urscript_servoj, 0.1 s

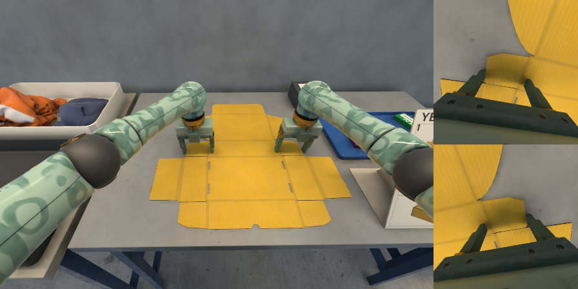R joints 72 25 -63 52 98 -105 55, 612 -257 15, 1 4 -100, 1 -100 -4, 85. L joints 76 -1 -67 37 93 -103 67, 609 63 16, 0 -4 -100, 1 -100 4, 84. Torso joints 339. Base. Head 0 46. Camera 146 0 516, 70 0 -72, 0 -100 0
servoj([1.2579, 0.4403, -1.1082, 0.9144, 1.7156, -1.8300, 0.9588]) # right
rq_move(58) # right
servoj([1.3247, -0.0089, -1.1760, 0.6488, 1.6299, -1.7918, 1.1694]) # left
rq_move(60) # left
set_torso([0.339])
set_base([0.000, 0.000, 0.0000])
set_head([-0.0018, 0.7998])

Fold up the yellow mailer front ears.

servoj([1.2770, 0.4504, -1.1004, 0.9522, 1.7558, -1.8693, 0.9988]) # right
rq_move(63) # right
servoj([1.3431, -0.0012, -1.1581, 0.6876, 1.6628, -1.8319, 1.2065]) # left
rq_move(65) # left
set_base([0.000, 0.000, -0.0002])
